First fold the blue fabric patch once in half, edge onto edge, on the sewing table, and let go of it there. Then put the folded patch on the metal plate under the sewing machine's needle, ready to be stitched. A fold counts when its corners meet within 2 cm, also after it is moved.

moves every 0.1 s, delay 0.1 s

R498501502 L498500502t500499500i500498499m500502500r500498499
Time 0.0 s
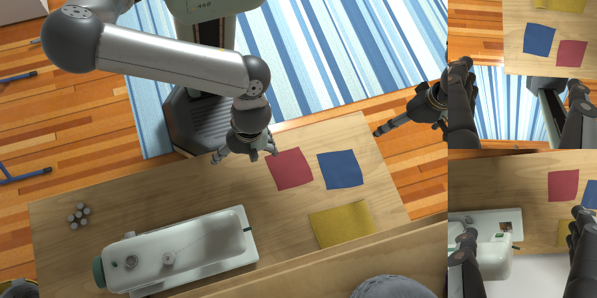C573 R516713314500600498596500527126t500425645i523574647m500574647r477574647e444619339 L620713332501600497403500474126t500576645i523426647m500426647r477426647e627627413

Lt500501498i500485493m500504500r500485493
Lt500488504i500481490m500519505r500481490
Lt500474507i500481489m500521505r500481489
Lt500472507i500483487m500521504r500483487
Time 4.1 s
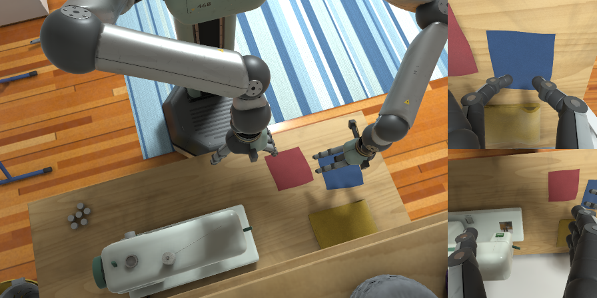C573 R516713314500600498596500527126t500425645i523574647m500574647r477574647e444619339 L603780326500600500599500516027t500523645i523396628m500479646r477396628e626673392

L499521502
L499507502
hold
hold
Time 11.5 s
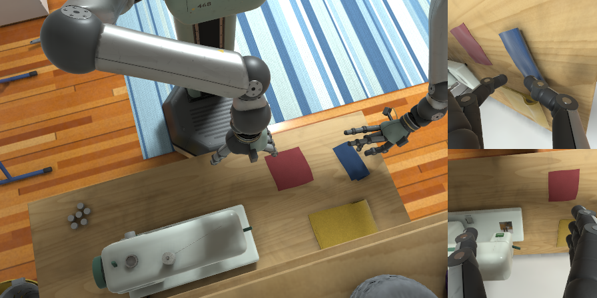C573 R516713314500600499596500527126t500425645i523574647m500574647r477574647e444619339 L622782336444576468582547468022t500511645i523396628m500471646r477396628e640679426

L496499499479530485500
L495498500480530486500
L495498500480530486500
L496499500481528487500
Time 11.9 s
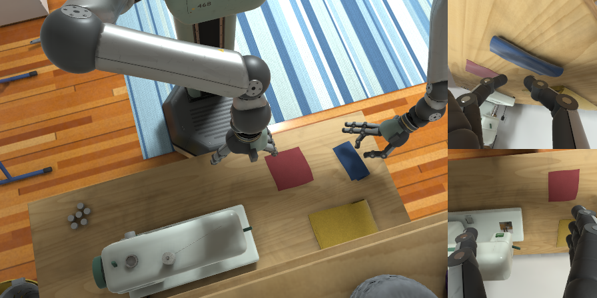C573 R516713314500600498596500527126t500425645i523574647m500574647r477574647e444619339 L621781335446578469564513424022t500511645i523396628m500471646r477396628e640676424

L497499501487518491500
hold
hold
hold
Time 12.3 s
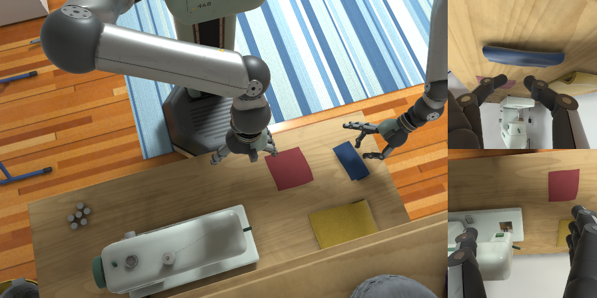C573 R516713314500600498596500527126t500425645i523574647m500574647r477574647e444619339 L620781335447579468551499414022t500511645i523396628m500471646r477396628e640675424

Lt500511500
Lt500519500
Lt500519500
hold
hold
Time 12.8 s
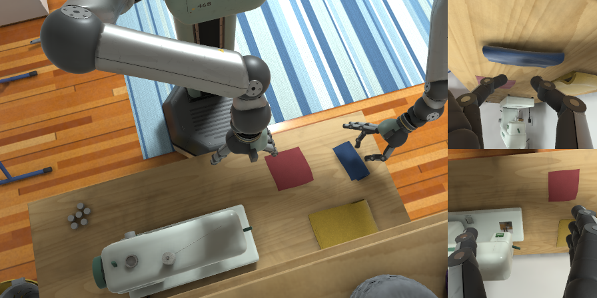C573 R516713314500600498596500527126t500425645i523574647m500574647r477574647e444619339 L620781335447579468551499414039t500528645i523396628m500471646r477396628e640675424

hold
hold
hold
hold
L491505499503505495500
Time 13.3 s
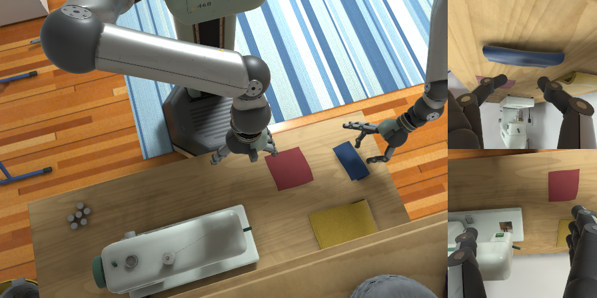C573 R516713314500600498596500527126t500425645i523574647m500574647r477574647e444619339 L620781335447579468551499414042t500531645i523396628m500471646r477396628e640675424

L484510498506509491500
L484513497506508491500
L490515499504505494500
L495517502
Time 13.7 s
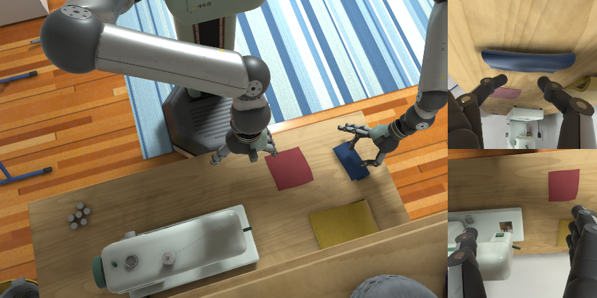C573 R516713314500600499596500527126t500425645i523574647m500574647r477574647e444619339 L615788334454586480541501409042t500531645i523396628m500471646r477396628e638674415

L499517503501500499500
L503511503500496499500
L506503502500493499500
L507500503500492500500
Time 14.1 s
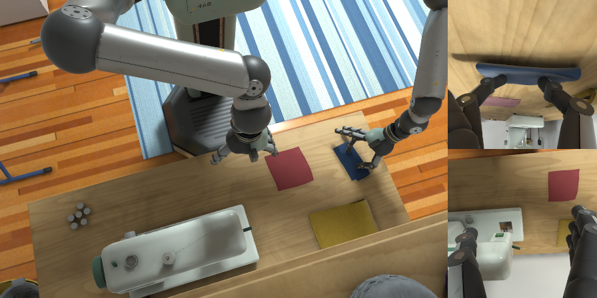C573 R516713314500600498596500527126t500425645i523574647m500574647r477574647e444619339 L616792334456587477546501411042t500531645i523396628m500471646r477396628e637677414

L506499502500492500500
L504494502
L502488502
L500484502500499500500
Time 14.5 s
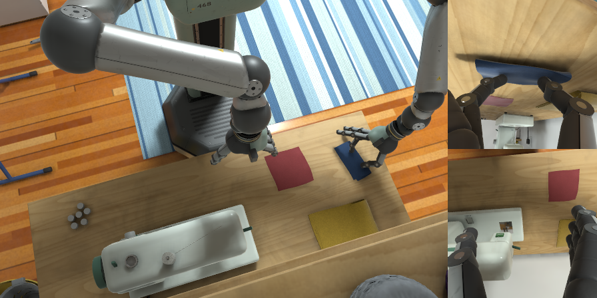C573 R516713314500600498596500527126t500425645i523574647m500574647r477574647e444619339 L619789334457587474552501415042t500531645i523396628m500471646r477396628e638676418

L501484503
L501484503
L500486503
L499492502
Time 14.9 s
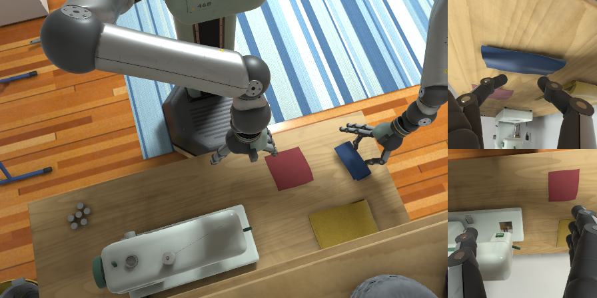C573 R516713314500600498596500527126t500425645i523574647m500574647r477574647e444619339 L619782334457587474553501415042t500531645i523396628m500471646r477396628e640673421

L499498502
hold
hold
hold
L501510501497504503500
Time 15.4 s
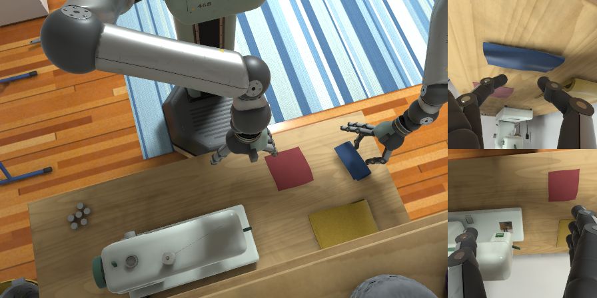C573 R516713314500600499596500527126t500425645i523574647m500574647r477574647e444619339 L619782334457587474553501415042t500531645i523396628m500471646r477396628e640673421

L502520501495508507500
L502524502495508508500
L502523501496507507500
L501518501
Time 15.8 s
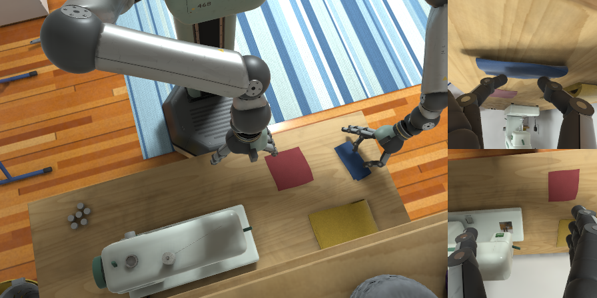C573 R516713314500600498596500527126t500425645i523574647m500574647r477574647e444619339 L621791334445580474543500410042t500531645i523396628m500471646r477396628e637680415

L499513502499501501500
L498507503
hold
hold
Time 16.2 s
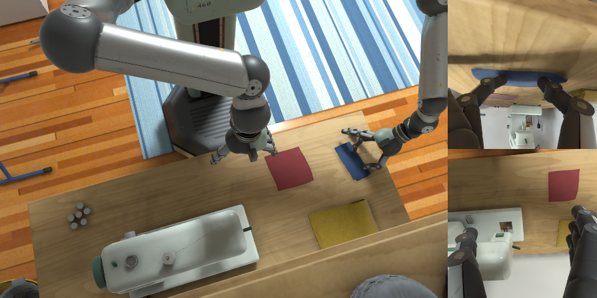C573 R516713315500600498596500527126t500425645i523574647m500574647r477574647e444619339 L620793333444578473542499409042t500531645i523396628m500471646r477396628e636683414

hold
Lt500482501m500509502
Lt500481500m500511501
Lt500480499m500512500
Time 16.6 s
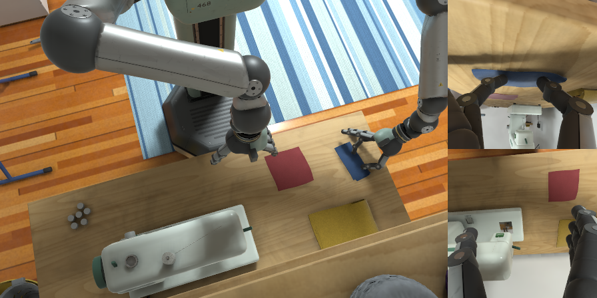C573 R516713314500600498596500527126t500425645i523574647m500574647r477574647e444619339 L621793333444578473542498409030t500523646i523396628m500475648r477396628e636683414

Lt500483497m500514498
Lm500514498
Lm500514497
hold
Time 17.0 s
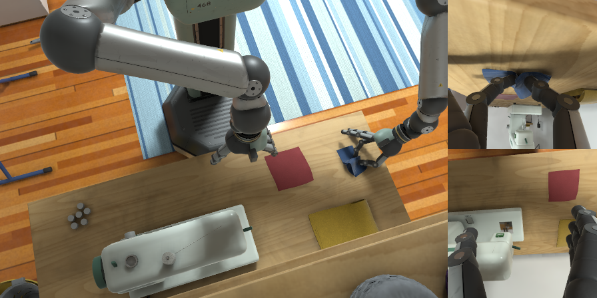C573 R516713314500600499596500527126t500425645i523574647m500574647r477574647e444619339 L620793333444578473542499409008t500511644i523396628m500486647r477396628e636683414

Lt500495499
hold
hold
L499496505
L499487504
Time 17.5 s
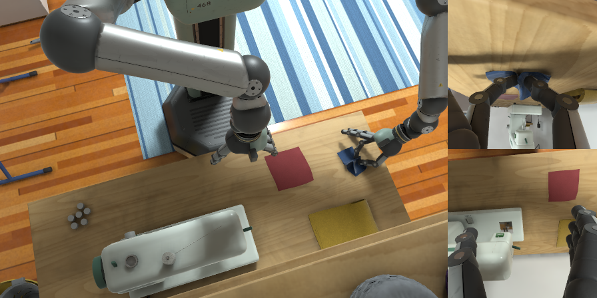C573 R516713314500600498596500527126t500425645i523574647m500574647r477574647e444619339 L620793333444578473542499409005t500511645i523396628m500488647r477396628e636682414

L499476501
L498470501
L499468501
L499470501
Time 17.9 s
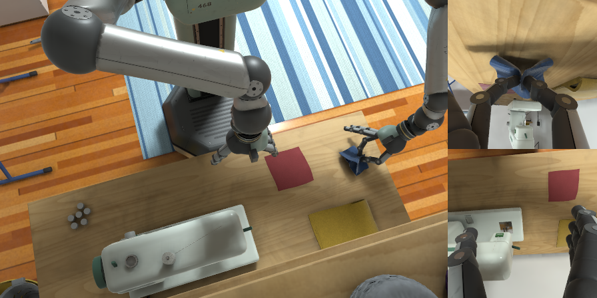C573 R516713314500600499596500527126t500425645i523574647m500574647r477574647e444619339 L620783333444579474542500409002t500510645i523396628m500490646r477396628e639675419

L499482502
R499501502
L499500502
hold
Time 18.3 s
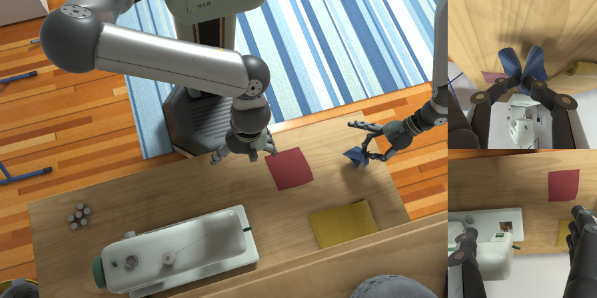C573 R516713314500600499596500527126t500425645i523574647m500574647r477574647e444619339 L620776333444579474542500409002t500510645i523396628m500490646r477396628e639673420

hold
hold
hold
L477497493500501500500
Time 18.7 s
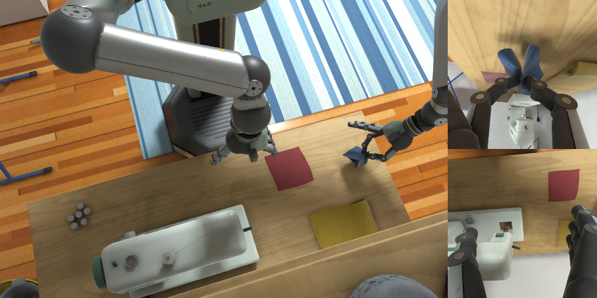C573 R516713314500600498596500527126t500425645i523574647m500574647r477574647e444619339 L620776333444579474542500409002t500510645i523396628m500490646r477396628e639673420

L455494483500502500500
L445493479500503500500
L445493480500503500500e484504461
L445493480e483504459
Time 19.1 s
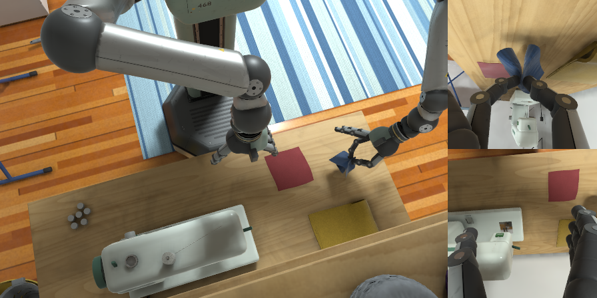C573 R516713314500600498596500527126t500425645i523574647m500574647r477574647e444619339 L602774326443579476539500408002t500510645i523396628m500490646r477396628e637673413

L446493480500502500500
L446492480499503501500
L446493480499503501500
L447494481500503500500
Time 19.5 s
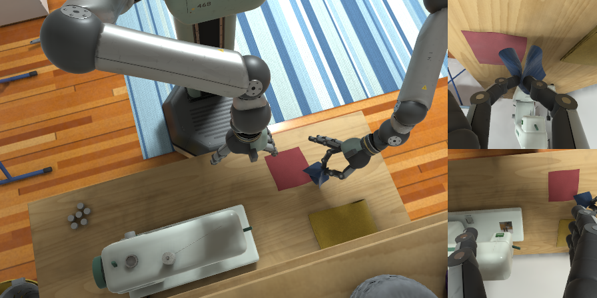C573 R516713314500600498596500527126t500425645i523574647m500574647r477574647e444619339 L579770317442578477536500407002t500510645i523396628m500490646r477396628e632674403

L446493480500503500500
L447493480500502501500
L446493480499502501500e465507455
L447493480499503500500e461504456
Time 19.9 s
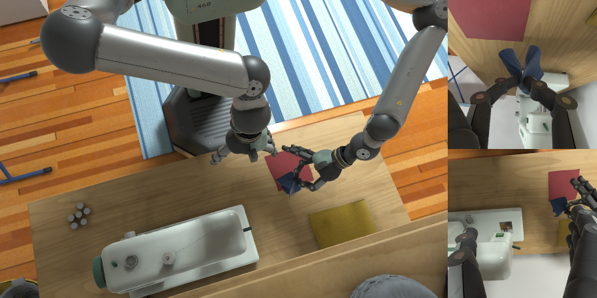C573 R516713314500600498596500527126t500425645i523574647m500574647r477574647e444619339 L556767307440577480532500405002t500510645i523396628m500490646r477396628e623675389

L448493481500503500500e458506458
L447494480500502500500e454508458
L447496480499502501500
L456499481499502502500
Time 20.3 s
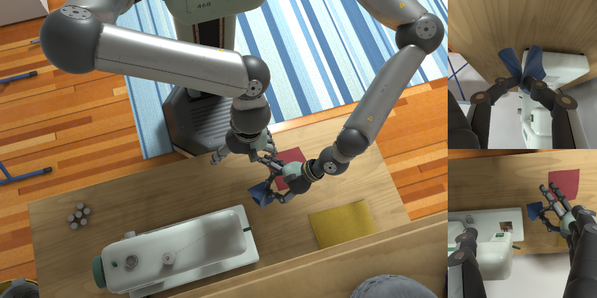C573 R516713314500600498596500527126t500425645i523574647m500574647r477574647e444619339 L530764297439577482528500404002t500510645i523396628m500490646r477396628e609676376

L466503484499501504500
L473507485498500505500
L477509486498500506500
L486506493
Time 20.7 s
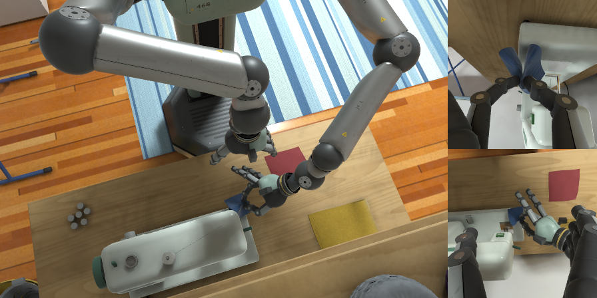C573 R515713314500600498596500527126t500425645i523574647m500574647r477574647e444619339 L518766290434573482526500404002t500510644i523396628m500490646r477396628e598682370

hold
L500501502499499500500
hold
hold
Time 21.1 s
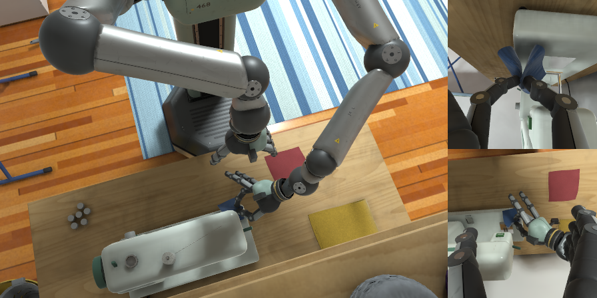C573 R515713314500600498596500527126t500425645i523574647m500574647r477574647e444619339 L515767288432571481527500404002t500510644i523396628m500490646r477396628e598683370

hold
hold
L499508508500500501500
L498516514500500503500
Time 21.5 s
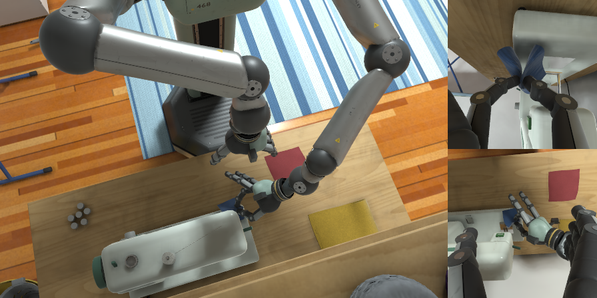C573 R515713314500600499596500527126t500425645i523574647m500574647r477574647e444619339 L515769290431570481527500404002t500510644i523396628m500490646r477396628e598683370

L497520516499500503500
L498519513499500503500
L501515503
L504511490500500501500
